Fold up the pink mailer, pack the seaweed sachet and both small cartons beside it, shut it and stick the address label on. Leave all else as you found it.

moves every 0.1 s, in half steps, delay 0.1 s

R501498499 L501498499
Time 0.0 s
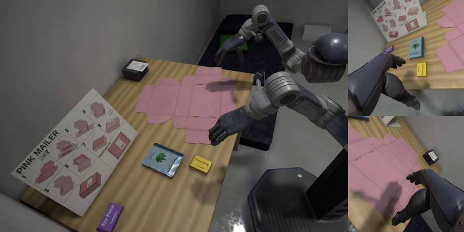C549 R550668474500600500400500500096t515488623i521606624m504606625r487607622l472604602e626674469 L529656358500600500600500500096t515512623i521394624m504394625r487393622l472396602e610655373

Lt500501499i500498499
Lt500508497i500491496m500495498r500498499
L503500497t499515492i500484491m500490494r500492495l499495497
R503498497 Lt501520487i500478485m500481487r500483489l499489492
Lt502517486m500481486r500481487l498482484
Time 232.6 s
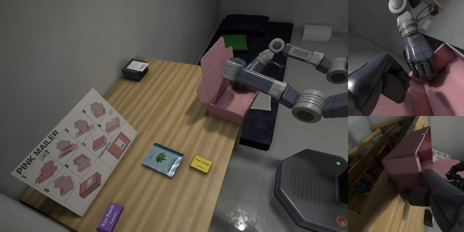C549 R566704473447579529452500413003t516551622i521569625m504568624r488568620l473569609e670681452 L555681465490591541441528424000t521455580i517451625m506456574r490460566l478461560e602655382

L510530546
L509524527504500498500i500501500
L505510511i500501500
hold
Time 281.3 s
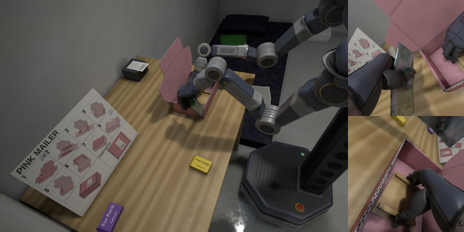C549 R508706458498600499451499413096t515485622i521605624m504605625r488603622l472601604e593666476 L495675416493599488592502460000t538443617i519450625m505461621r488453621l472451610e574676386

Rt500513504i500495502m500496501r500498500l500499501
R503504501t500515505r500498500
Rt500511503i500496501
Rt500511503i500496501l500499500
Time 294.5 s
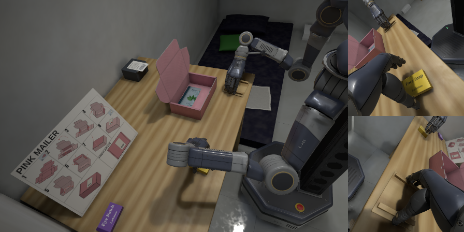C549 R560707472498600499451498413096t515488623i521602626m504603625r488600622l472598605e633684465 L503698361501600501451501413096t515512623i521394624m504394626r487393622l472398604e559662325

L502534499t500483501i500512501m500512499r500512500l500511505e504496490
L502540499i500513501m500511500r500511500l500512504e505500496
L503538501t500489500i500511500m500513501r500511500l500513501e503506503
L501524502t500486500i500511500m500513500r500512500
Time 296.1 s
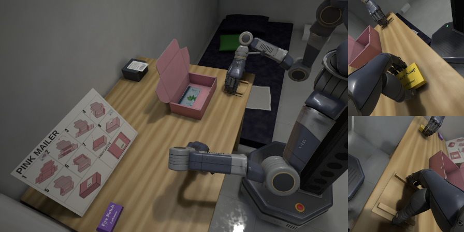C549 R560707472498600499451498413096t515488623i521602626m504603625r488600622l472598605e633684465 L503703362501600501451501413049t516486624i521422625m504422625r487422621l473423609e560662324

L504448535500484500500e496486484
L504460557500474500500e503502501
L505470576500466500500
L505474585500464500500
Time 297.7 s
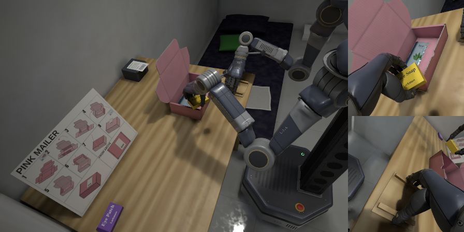C549 R560707472498600499451498413096t515488623i521602626m503603625r488600622l472598605e633684465 L506679428500600501548501413049t516486624i521422625m504422625r488422622l473422609e552666344

L504504587501462502500
L503504585501462502500
L505506585500462500500
L506506586500462500500e476474579
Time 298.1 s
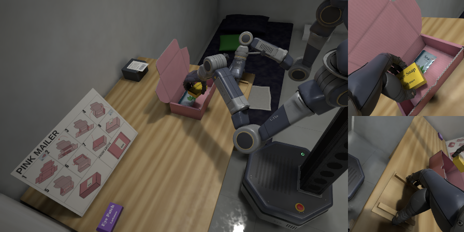C549 R560707472498600499451498413096t515488623i521602625m503603625r488600622l472598605e633684465 L507681447499600501572501430049t516486624i521422625m504422625r488422622l473422609e547664358

L506504586500464500500e481468584
L505504585501464502500t498482497m501504499r500504499e491466588
L505510580501466502500e501470586
L505538548500478500500e510492550
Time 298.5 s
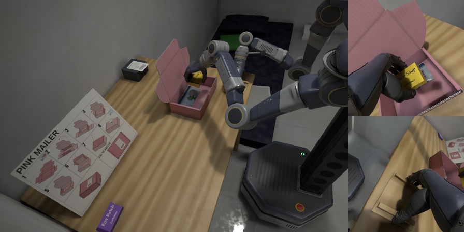C549 R560707472498600499451498413096t515488623i521602625m503603625r488600622l472598605e633684465 L508682467499600500588501453049t516486624i521422625m504422625r488422622l473422609e543657377

L501568513e516516508
L498578496e519526488
Rt500515504m501496501r500498500 L500572496503500501500e517524489
L501558497
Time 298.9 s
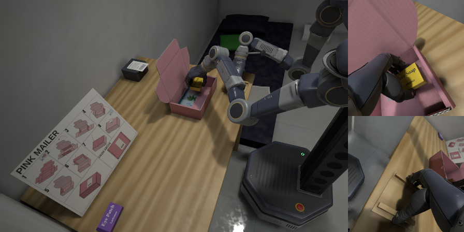C549 R560707472498600499451499413096t515488623i521602625m503603625r488601622l472598605e633684465 L508697471499600500591501459049t515486624i521422625m505422625r487422622l473422609e546658383

L501544497
L501524497
Rr500497501
hold
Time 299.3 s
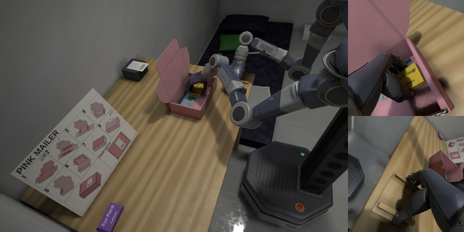C549 R560706472498600499451498413096t515488623i521602625m504603626r488601622l472598605e633684465 L508705471499600501591501459049t515486624i521422625m505422625r487422622l473422609e549661382

hold
hold
hold
L501500497
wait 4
Lt500491499i500505499m500502499r500502500
Lt499500500i500501500m500501500r500501500
Lt500501500i500498500m500498500r500498500l500498500
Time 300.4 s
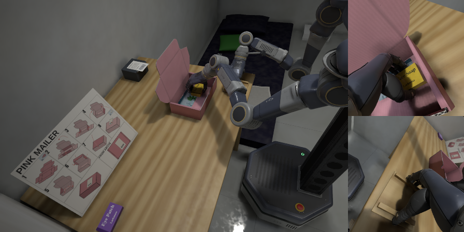C549 R560706472498600499451498413096t515488623i521602625m504603626r488601622l472598605e633684465 L508705471499600501591501459050t515487624i521422625m504421625r487422622l473422609e549661382

Lt500502500i500497500m500497500r500497500l500497500
Lt500503500i500496500m500496500r500496500l500495500
Lt500507500i500492500m500492500r500492500l500490500
Lt500508500i500491500m500491500r500490500
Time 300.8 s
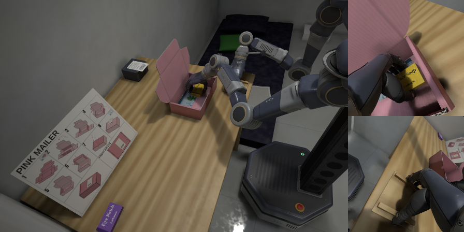C549 R560706472498600499451498413096t515488623i521602625m504603626r488601622l472598605e633684465 L508705471499600501591501459057t515490624i521418625m504418625r487418622l473417609e549661382

hold
Ll500497499
Lt500501500
hold
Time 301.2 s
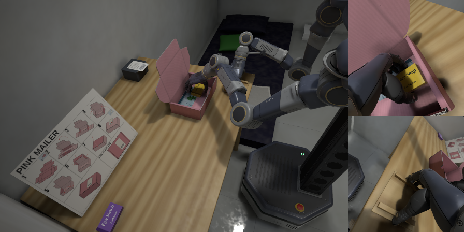C549 R560706472498600499451498413096t515488623i521602625m504603626r488601622l472598605e633684465 L508705471499600501591501459072t515497624i521410625m504410625r487409622l473410609e549661382

hold
L499476498
L499434498
L501408493
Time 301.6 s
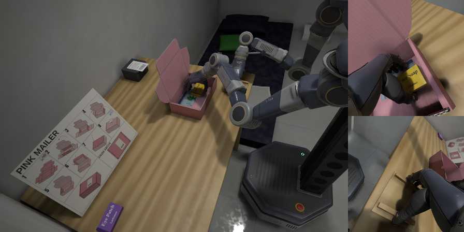C549 R560706472498600499451498413096t515488623i521602625m504603626r488601622l472598605e633684465 L508701470499600501591501459072t515497624i521410625m504410625r487409622l473408608e548661382

L504410483501502502500
L509434459500506504500e485496469
L512466426501510508500e500522431
L514488403503512512500
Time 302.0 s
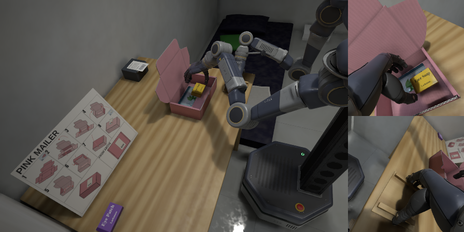C549 R560707472498600499451498413096t515488623i521602625m504603626r488601622l472598605e633684465 L509684464496600502590505456072t515497624i521410625m504410625r487409622l473408608e545658379

L518492397504512514500
Rt501515504i499493502r500498500 L518492397502512514500
L518492397501514513500e563544411
L519494399501514513500e578540416
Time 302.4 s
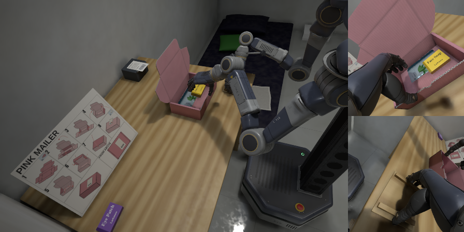C549 R560706472498600499451498413096t515488623i521602625m504603626r488601622l472598605e633684465 L512682441485599505584515448072t515497624i521410625m504410625r487409622l473408608e553669358

L518494402503512512500
R502504499 L516492409502512510500
R502494499 L516494418502512510500e632542499
R502486499 L514494425502510510500e654544553
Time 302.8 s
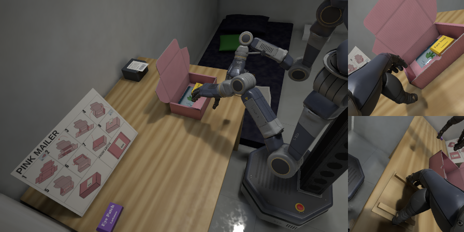C549 R560706472498600499451498413096t515488623i521602625m504603626r488601622l472598605e633684465 L515680420477597509577524440072t515497624i521410625m504410625r487409622l473408608e574678343

R502478499 L514492425500508511500e651528602
R502476499 L514492425500510511500e626504626
R502478499 L513494432499510509500e582488609
L508500458498506505500e536490555
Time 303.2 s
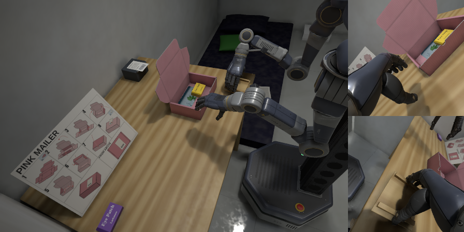C549 R560703472498600499451499413096t516489623i521602625m504603626r488601622l472598605e631684466 L517678406471595513571530437072t515497624i521410625m504410625r487409622l473408608e607684363

Le507498512
R502498499 L501500497500500500500
hold
R502498499 B500501500
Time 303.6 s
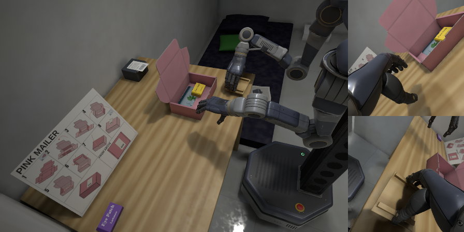C549 R560701472499600499451499413096t516489623i521602625m504603626r488601622l472598605e631683467 L518678401469594513569532435072t515497624i521410625m504410625r487409622l473408608e612683371

B501507503
B502518508
Rt499515503i500493502m500496500r500497501 B503531513
B504543518
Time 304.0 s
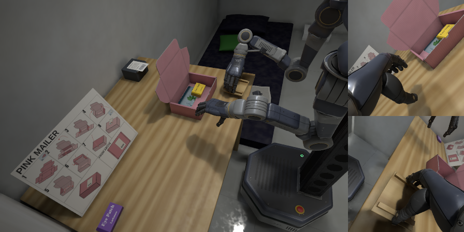C549 R557701467498600499453498412096t516489623i521602625m504603626r488601622l472598605e628683464 L516678395468594512570532436072t515497624i521410625m504410625r487409622l473408608e610683367

B504552522
B504558525
B505560526
B505559525
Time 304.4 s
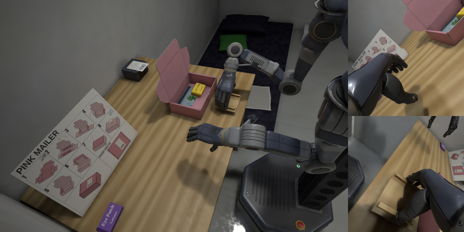C549 R543701443499600499458499409096t515489623i521602625m504603626r488600622l472598605e614683443 L507678368468594510574532440072t515497624i521410625m504410625r487409622l473408608e603683345

B504556523
B504550521
B504540518
B503529513
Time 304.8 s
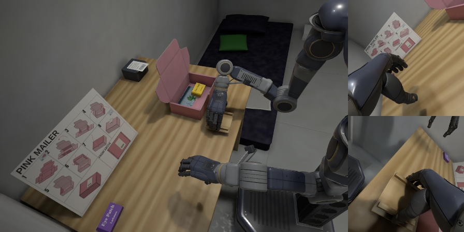C549 R528701410499600500466499406096t515489623i521602625m504603626r488600622l472598605e600683419 L498678333467594508578532447072t515497624i521410625m504410625r487409622l473408608e596683321

Rt498514503r500498500 B501517507
hold
hold
hold
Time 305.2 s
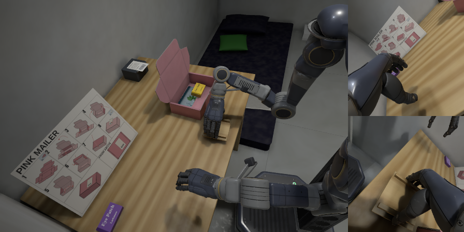C549 R526701403499600499467499405096t514489623i521602625m504603626r488601622l472598605e596683410 L496678325467594508579532448072t515497624i521410625m504410625r487409622l473408608e594683312

hold
hold
hold
hold
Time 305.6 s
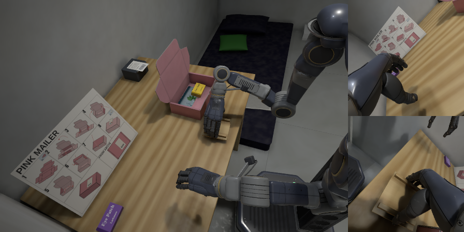C549 R526701403499600499467499406096t514489623i521602625m504603626r488601622l472598605e596683410 L496678325467594507579532448072t515497624i521410625m504410625r487409622l473408608e594683312

hold
R491500486500516500500 Lt500502500i500497500m500497500r500497500l500498499
R481500469500532500500t501514504 Lt500511500i500489500m500489500r500490500l500492496
R478498464500536500500 Lt500515499i500487500m500484500r500485500
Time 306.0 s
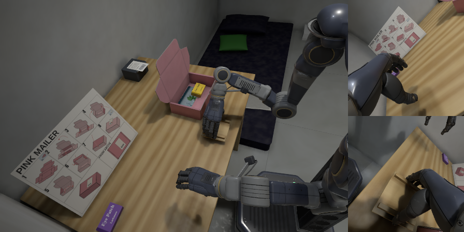C549 R524701401499600499459499409096t514489623i521602625m504603626r488601622l472598605e597684410 L496678326467594507579532448075t515498625i521408625m504408625r487408622l473408608e594683312

R478498464500534500500 L498500498
R481500469500528502500 L474502495498498498500i500494499l499494497
R485500477500524502500 L453508492497496495500r500498500l499494497
R487498478500522500500 L444512488495494495500l499494497
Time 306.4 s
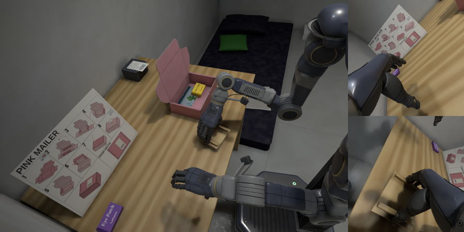C549 R519701394499600500439499421096t515489623i521602625m504603626r488601622l472598605e600684407 L492678325468595506580530448096t515512623i521395625m504394625r487394622l473402606e591684306

R484498475500524500500 L430512487495492495500l499494497e413480384
R481500471498532502500 L413512488494492493500
R479500468498536502500 L401512489492492493500
R478498466500536500500 L398512486492490493500
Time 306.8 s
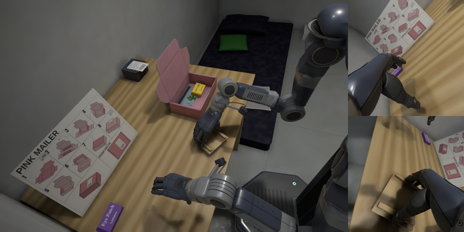C549 R515702388499600499423499437096t515489623i521602625m504603626r488601622l472598605e602684406 L475682322474596499585523452096t515512623i521396625m504393625r487393622l472396602e571680278

R476498466500536500500 L398512486492490493500
R476500466500536500500 L398514486492490493500
R469500470500536500500 L401514487492490493500
R456498477500536502500 L400514485492490493500e417444506
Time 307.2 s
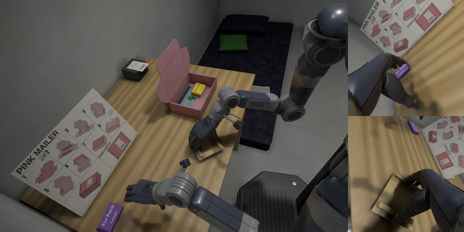C549 R509702380499600500408499460096t515489623i521602625m504603626r488601622l472598605e601684406 L452685318480598492589514457096t515512623i521396625m504393625r487393622l472396602e548669272

R445498483498536502500 L400516485492490493500
R440498487498536500500 L400518485492490493500
R440498487500534500500t499514503 L405518488492492493500
R444498488500532502500 L413516486492492493500
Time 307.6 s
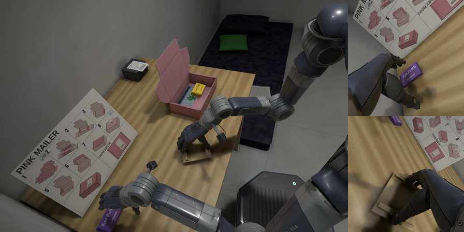C549 R496702377499600500401499487096t515489623i521602625m504603626r488601622l472598605e590683407 L429689315488598484593506464096t515512623i521396625m504393625r487393622l472396602e530656276

R446498487500532502500 L434524488495494495500
R444498488498534500500 L470544494
R440498487498536500500 L498550498
R438496487500536502500 L506532499498500502500
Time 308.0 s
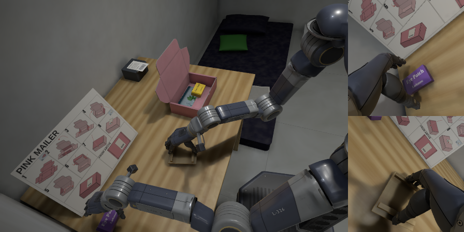C549 R483702374499600500401499513096t515489623i521602625m504603625r488601622l472598605e577679405 L417696313492598481594501467096t515512623i521396625m504393625r487393622l472396602e519645286

R438496487500536502500
R440498487500536500500
R446502487500532500500
R461508492500522502500
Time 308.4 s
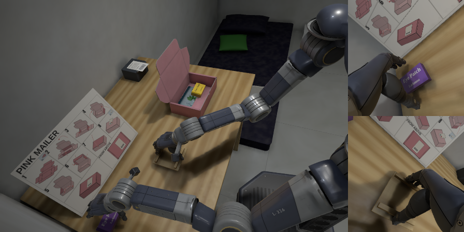C549 R468702370500600501408500540096t515489623i521602625m504603625r488601622l472598605e562670398 L417698313491598481594502467096t515512623i521396625m504393625r487393622l472396602e520647286

R479516497498514502500
R494522499
R500520502
R503512503
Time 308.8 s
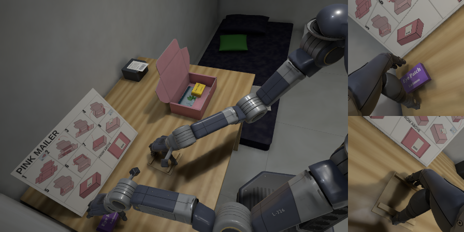C549 R464706369499600500412499548096t515489623i521602625m504603625r488601622l472598605e557665394 L417698313491598481594502467096t515512623i521396625m504393625r487393622l472396602e520647286

hold
R504504501
hold
hold
hold
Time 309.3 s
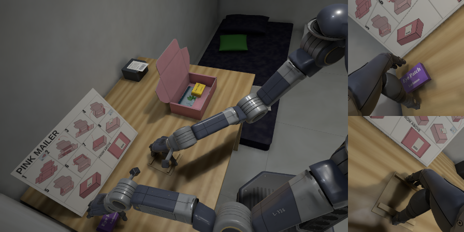C549 R463706369498600500412498548096t515489623i521602625m504603625r488600622l472598605e557666394 L418698313491598481594502467096t515512623i521396625m504393625r487393622l472396602e520647286

L503496503
hold
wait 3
L504498501
hold
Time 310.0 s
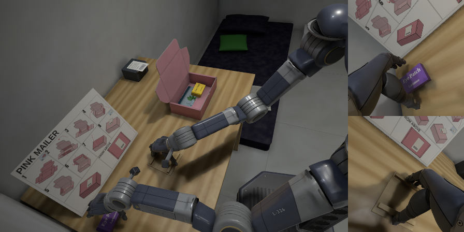C549 R463706369498600500412498548096t515489623i521602625m504603625r488600622l472598605e557666394 L418698313491598481594502467096t515512623i521396625m504393625r487393622l472396602e520647286

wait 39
Rt501514504i501493502m499496501r500497501
hold
hold
hold
hold
Rt500514503r501498500
hold
hold
hold
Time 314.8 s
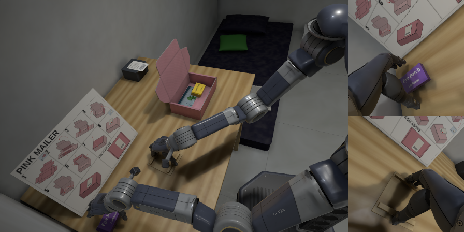C549 R463706369498600500412498548096t515489623i521602625m503603626r488600622l472598605e557666394 L418698313491598481594502467096t515512623i521396625m504393625r487393622l472396602e520647286

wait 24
Ri500493502m500496500r499497501
hold
hold
hold
Rr500498500
hold
R502498502500500500500
hold
hold
hold
Rt500513503l501498501 L502500502t500498501i500501500m500501500r500501500l500501500
Rt500506502i500497501m500498500r500499500l500500501 L500514500t500486502i500509501m500509500r500509500l500507504
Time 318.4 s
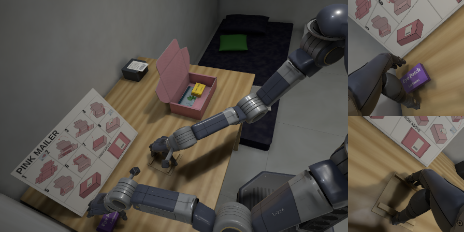C549 R463706369498600501412498548096t515489623i521602625m503603625r487600622l472598605e557666395 L418698313491598481594502467096t515512623i521396625m504393625r487393622l472396602e520647286

Rt500499500i500501500m500501500r500501500 L496528499500500502500t500483501i500511500m500512500r500512500l500507504
Rt500499500i500502500m500502500r500502500l499503499 L494534499i500509499m500512500r500511500l500505503
R502496502t500498500i500503499m500504500r500503500l500504498 L496532499500500502500t500491499i500509499m500512500r500511500l500506503
R502476502500500498500t500497499i500504498m500505499r500504500l500504497 L498518500t500487500i500512500m500512500r500511500l500510503
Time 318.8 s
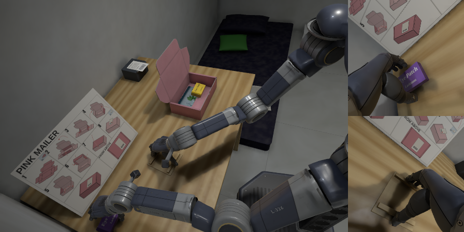C549 R463706369498600500412498548096t515487623i521603625m503603625r487601622l472599605e557666395 L416704313491598481594503467075t515496624i521407625m504405625r487405622l472402606e519647289

R507454505500498498500t500493496i500509495m500509496r500510496l501507496 Lt500485500i500514500m500512500r500511500l500511503
R522448518502494502500t500493496m500508496r500511495l500512492 Li500513500m500512500r500511500l500511501
R540456534503488505500i500507497 Lt500501500i500501500m500504500l500508500
R560468550506480507500t500499499l499506496 Lt500494500i500502500m500499500r500501500
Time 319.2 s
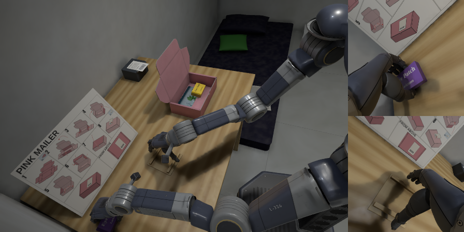C549 R465699371498600501411498546096t515480619i521610621m503612622r487611619l473606601e558666396 L415707313490598481594503467052t515486625i521419625m504418625r487418622l472415609e519647290

R575474563508474508500i500501499 Lt501485498i499504499m500498499r500501499
R583476570506474509500m501500499 Lt501480497i499507499m500500499
R583478570506474509500t500500499 L504492501t501483497i500509499m500503499
R583478568508472508500 L504468501t500483497i500512499m500506499l500503500
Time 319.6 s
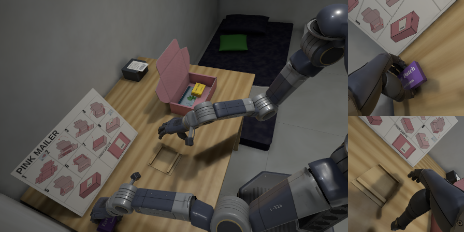C549 R480692384491599504405490530096t515479619i521613620m504614621r487614617l472612597e575678405 L416707313490598481594503467052t516484624i521418625m504417625r487418622l472420609e519647290

R581478568508472508500 L506446501
R581478570508474508500 L523440503502502500500
R583478570508474508500 L547450508
R583478568508472508500 L576464512502504500500
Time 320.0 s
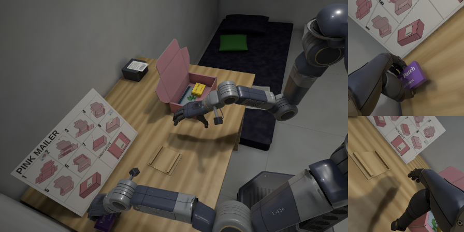C549 R498687399482598507402482508096t515480618i521613619m504614620r487614617l472612597e597684407 L418697313490598482594504466051t516484624i521419625m504418625r487418621l473422609e520648286

R581478568508472508500 L598474517503506497500e553550453
R581478570508474508500 L606478517505504497500e555548461
R581480570506474507500 L607478519505504497500e556544473
R581480570506472507500 L607478519505506495500
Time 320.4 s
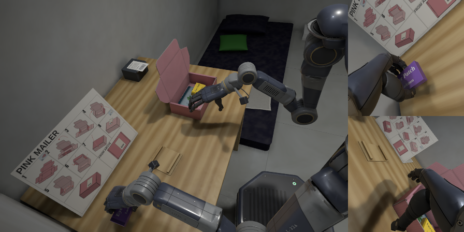C549 R516682415473596508404474487096t515480618i521613619m504614620r487614617l472612597e614684400 L437690317490598485593504463051t516484624i521419625m504418625r487418621l473423609e532659276

R576480565508474508500 L607478519505506495500
R546488539505484505500 L605478520503506497500
R515496513 L607478519503506495500t499483497m500505500r501502500
L607480519505504495500
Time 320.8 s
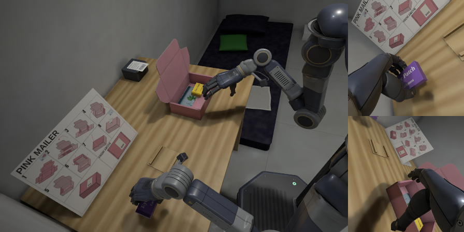C549 R530678427466594508410469469096t515480618i521613619m504614620r487614617l472612597e616683394 L460685321490599489591505460051t516484624i521419625m504418625r487418621l473423609e545668273

L607480519505504495500e552528505
L607478519505506495500e551526507
L607476519503506497500e553526517
L607478519503506497500e554526523
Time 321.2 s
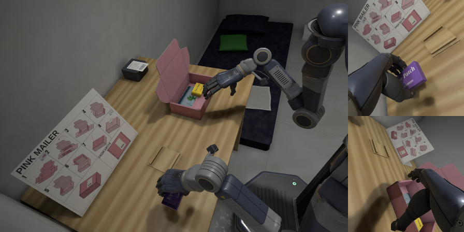C549 R530678427467594508410470469096t515480618i521613619m504614620r487614617l472612597e615683395 L483680325492599493590504457051t515484624i521419625m504418625r488418621l473423609e558675275

L598480519503506495500
L562488511503504495500
L521496503
hold
